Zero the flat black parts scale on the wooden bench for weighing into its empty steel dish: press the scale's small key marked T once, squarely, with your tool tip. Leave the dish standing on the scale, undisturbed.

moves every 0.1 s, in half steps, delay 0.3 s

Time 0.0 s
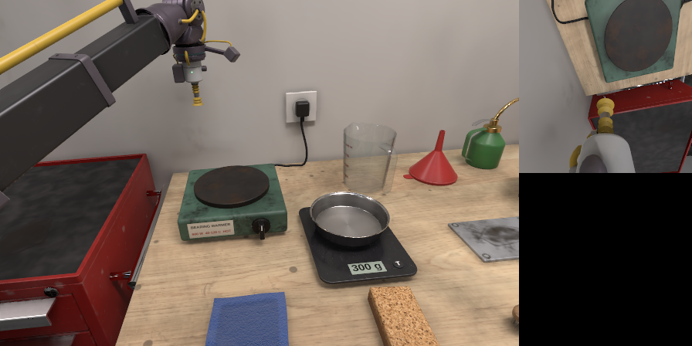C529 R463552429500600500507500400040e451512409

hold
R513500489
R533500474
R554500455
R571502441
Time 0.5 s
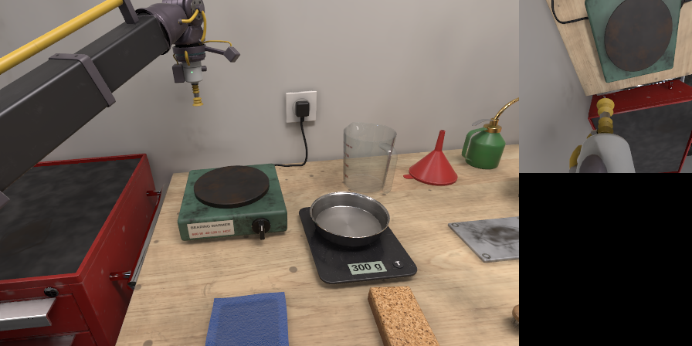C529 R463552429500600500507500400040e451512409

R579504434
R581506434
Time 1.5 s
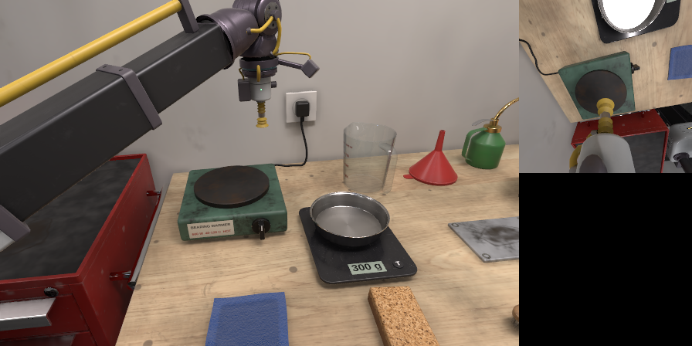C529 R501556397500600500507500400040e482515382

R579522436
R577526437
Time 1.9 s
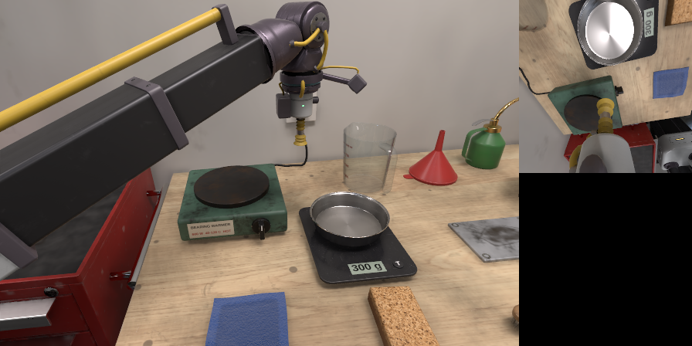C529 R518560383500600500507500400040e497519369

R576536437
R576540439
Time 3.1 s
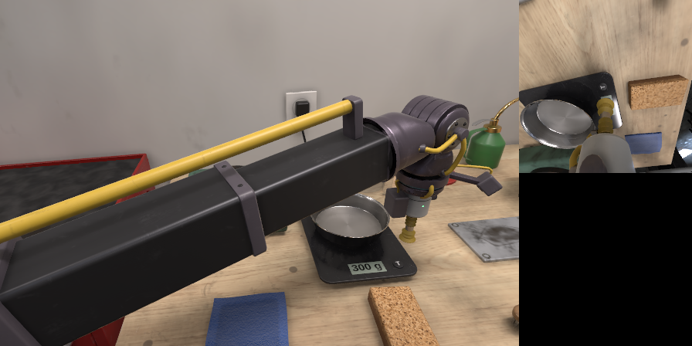C529 R555590351500600500507500400040e533544340

hold
R498516505
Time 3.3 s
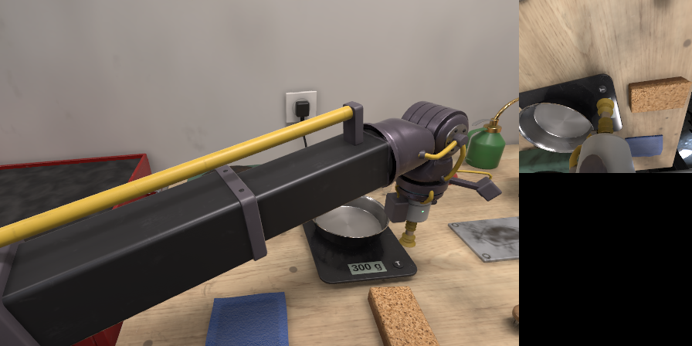C529 R555591350500600500507500400040e533546340

R493540511
R493554511
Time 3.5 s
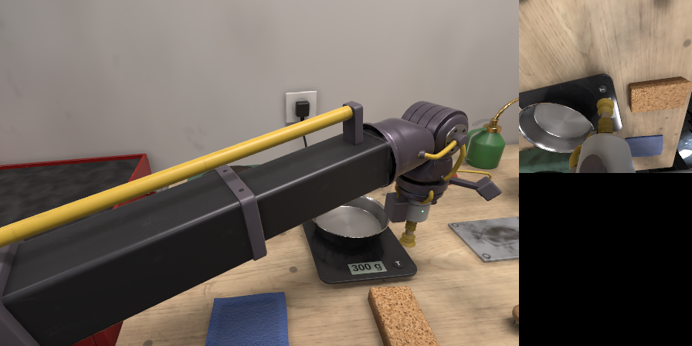C529 R555591350500600500507500400040e533546340

R498552505
R498542501
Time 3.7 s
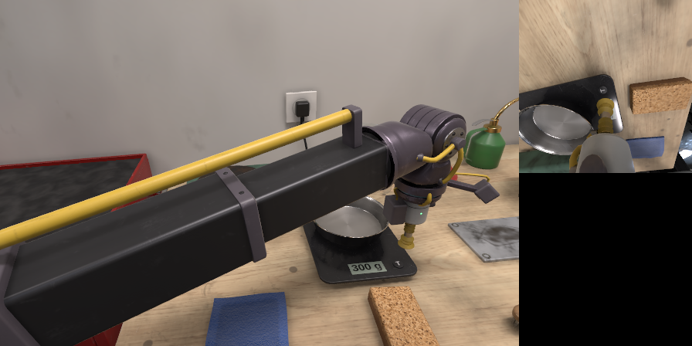C529 R555594351500600500507500400040e533547341

R500532500
R500526500
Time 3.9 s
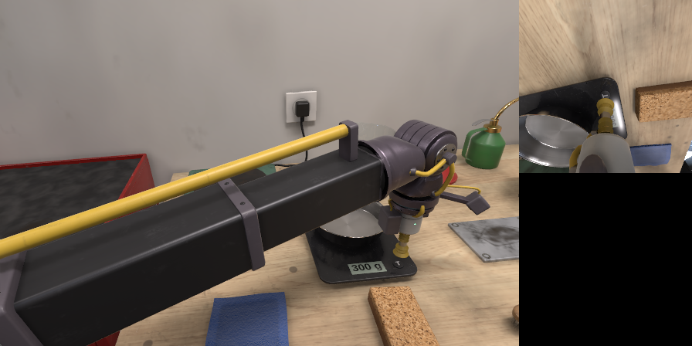C529 R554600352500600500507500400040e532552342

R500518500
R500512500
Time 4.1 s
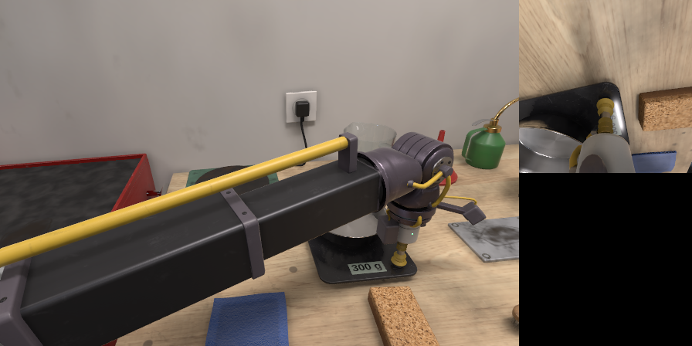C529 R554604352500600500507500400040e532556342

R500510500
R500496500
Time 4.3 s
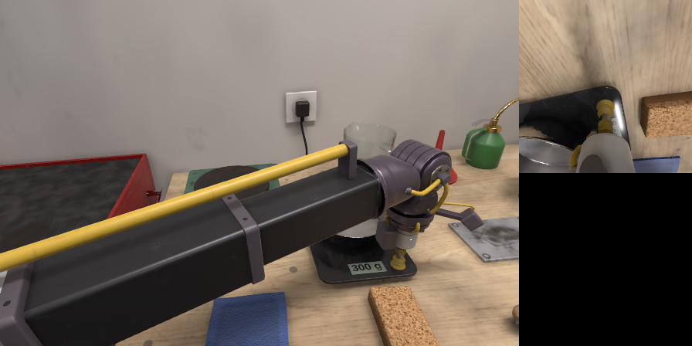C529 R554606352500600500507500400040e532559342

R500476500
R500446500
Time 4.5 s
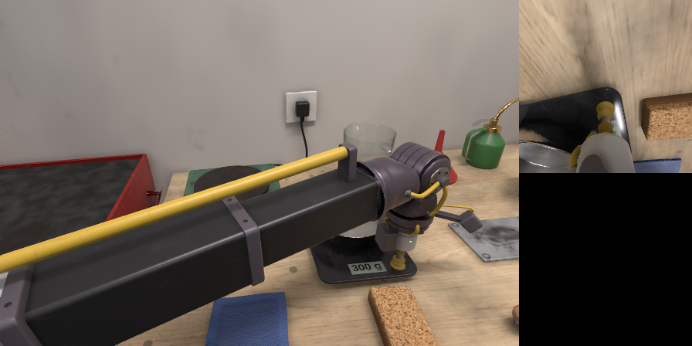C529 R554607352500600500507500400040e532560342

R500416500
R500398500
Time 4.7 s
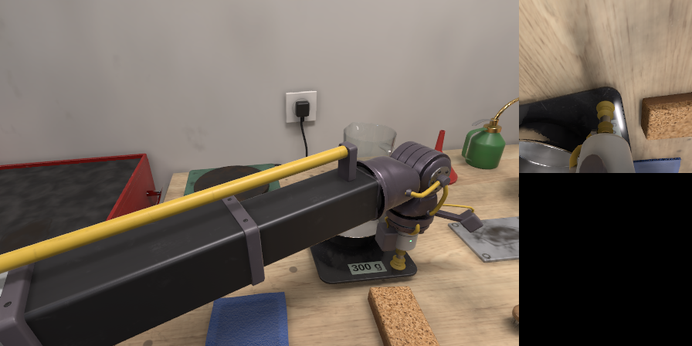C529 R554606352500600500507500400040e532560342

R500390500
R500390500
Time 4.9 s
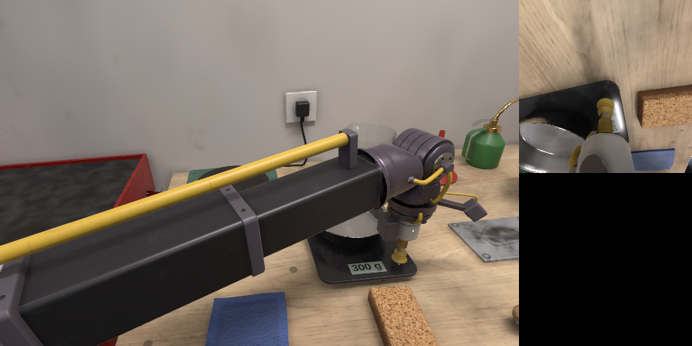C529 R554599352500600500507500400040e532555342

R499396498
R499416498
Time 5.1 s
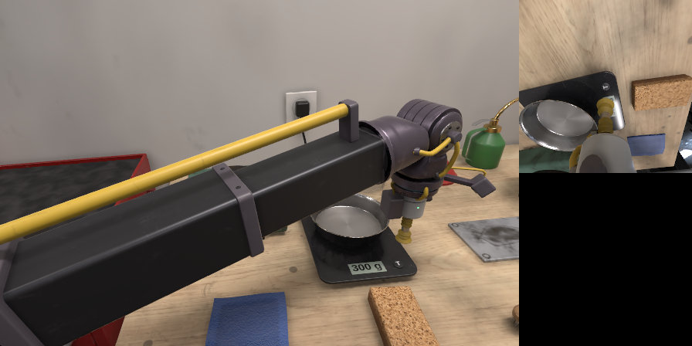C529 R554588352500600500507500400040e532546342

R500436500
R500464500
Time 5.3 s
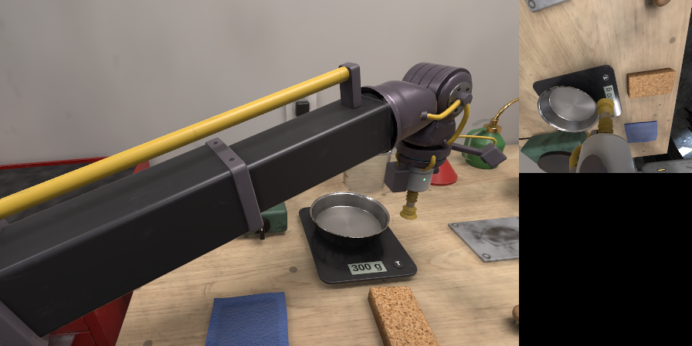C529 R554576352500600500507500400040e532535342

R500484500
hold
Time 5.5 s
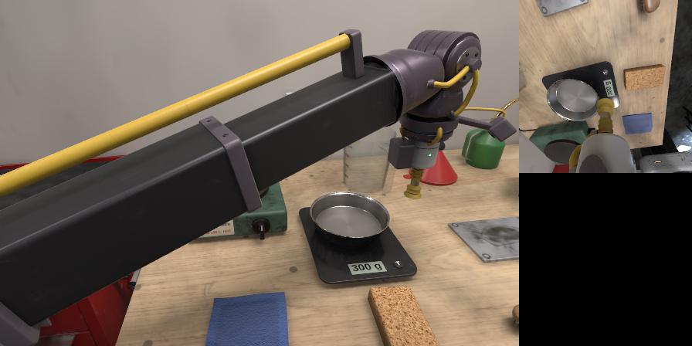C529 R554568352500600500507500400040e532527342

hold
hold
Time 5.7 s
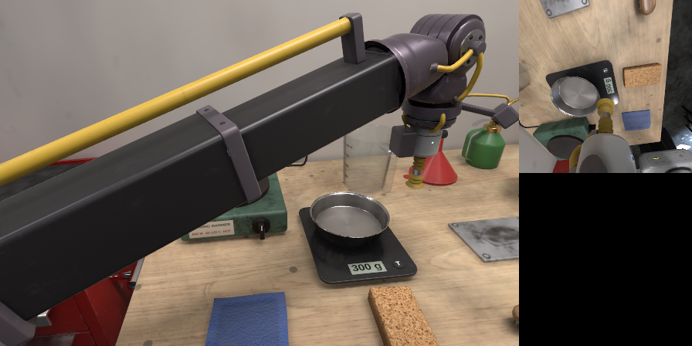C529 R554565352500600500507500400040e532523342

hold
hold
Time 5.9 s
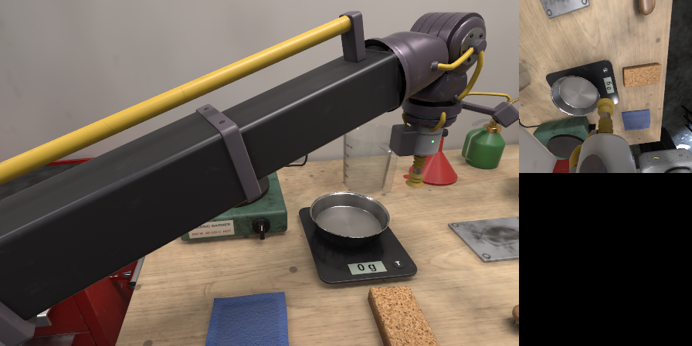C529 R554565352500600500507500400040e532522342

hold
hold
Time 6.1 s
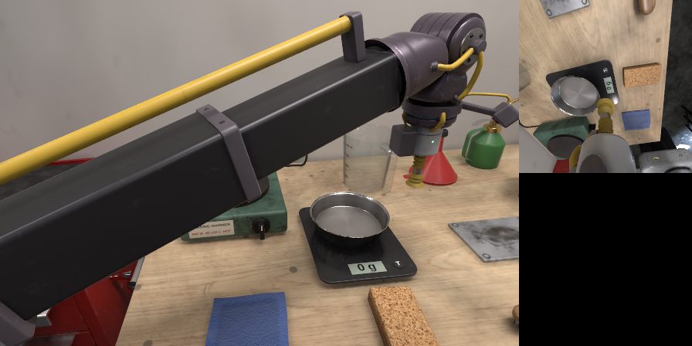C529 R554565352500600500507500400040e532522342

hold
hold
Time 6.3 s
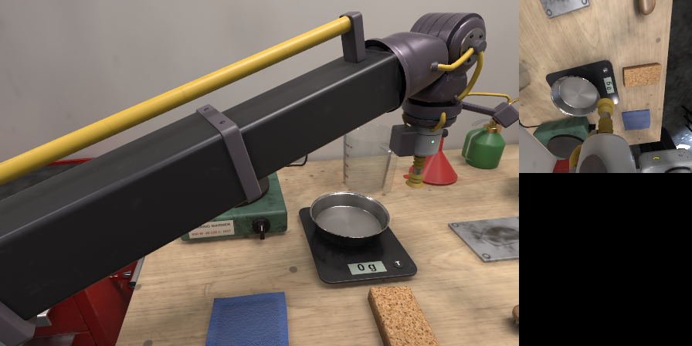C529 R554565352500600500507500400040e532522342

hold
hold
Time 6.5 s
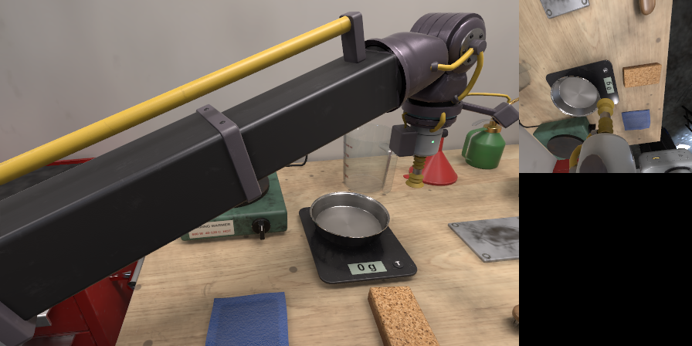C529 R554565352500600500507500400040e532522342

done
